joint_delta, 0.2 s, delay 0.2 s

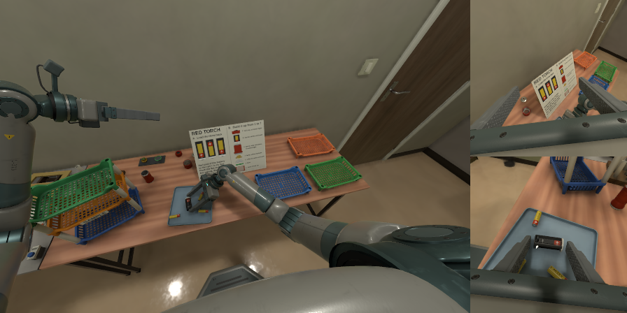R joints 23 8 -38 86 -118 72 -61, 522 108 34, -6 76 -65, 100 7 -1, 76. L joints 49 38 -18 117 -102 82 14, 642 163 474, 47 -70 -53, -70 -67 26, 128. Torso joints 833. Base. Camera 131 -18 776, 64 -17 -75, -25 -97 0

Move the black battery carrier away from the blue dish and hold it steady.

R498490497483493490491500 L499500500500500500500500 B500500500
